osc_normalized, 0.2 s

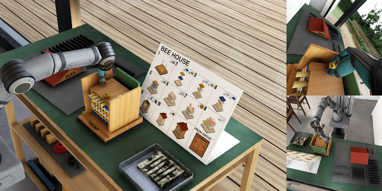R 578 -17 173, 0 1 -100, 55 83 1, 11, tips 13 22 104, 13 55 105, 5 37 57. Base. Camera -164 -1167 1131, 51 61 -60, 78 -63 1

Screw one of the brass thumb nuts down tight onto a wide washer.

[0.000, 0.000, 0.000, -0.010, 0.009, -0.460, 1.00, 0.000, 0.000, 0.000, 0.000, 0.000, 0.000, 0.000, 0.000, 0.000, 0.000, 0.000, 0.000]
